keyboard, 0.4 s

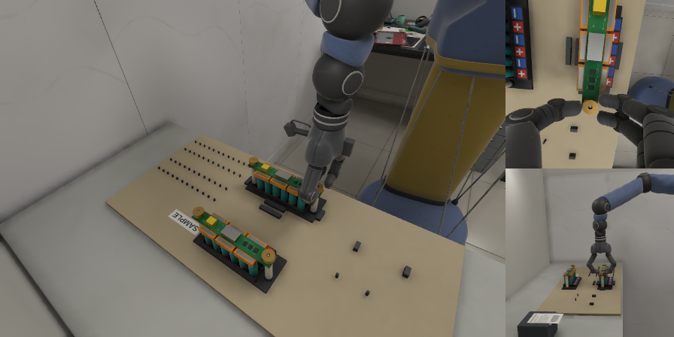R 125 429 391, 0 100 1, 56 -1 83, 24, tips 0 -24 159, 15 22 160, -15 23 160. Base. Camera 529, -3 67 74, 100 5 0

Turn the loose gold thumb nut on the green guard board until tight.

> d1 r1 q41 x1
